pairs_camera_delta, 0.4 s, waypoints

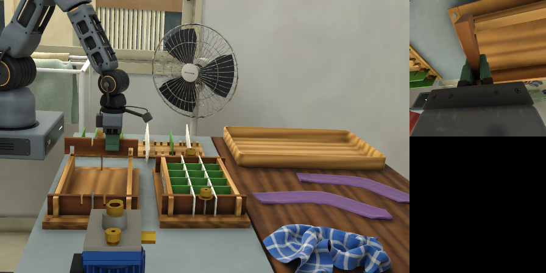R -271 26 1540, -7 96 27, 12 28 -95, 12. Base. Camera 563, 7 -96 -27

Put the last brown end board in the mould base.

position x=-1 y=+10 z=+3 rotation rx=+0.1 ry=+0.1 rz=-0.4 grip=-12 | base forward=+0 left=+0 turn_left=-0.1
